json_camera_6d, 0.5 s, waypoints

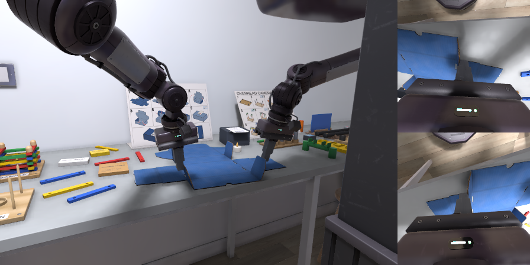R 218 80 787, -21 91 35, -94 -10 -33, 0. L -55 95 701, 7 90 43, -94 20 -27, 0. Base. Camera 302, 1 -98 -21
{"right": {"position": [0.218, 0.080, 0.787], "rotation": [0.267, 0.396, -0.879, -0.940, -0.095, -0.328], "gripper": 0.000}, "left": {"position": [-0.055, 0.095, 0.701], "rotation": [0.329, 0.390, -0.860, -0.942, 0.203, -0.268], "gripper": 0.000}, "base": [0.000, 0.000, 0.000]}

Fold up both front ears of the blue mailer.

{"right": {"position": [0.168, 0.086, 0.772], "rotation": [0.256, 0.396, -0.882, -0.929, -0.151, -0.338], "gripper": 0.000}, "left": {"position": [-0.005, 0.096, 0.718], "rotation": [0.341, 0.387, -0.857, -0.931, 0.263, -0.252], "gripper": 0.000}, "base": [0.000, 0.000, 0.000]}
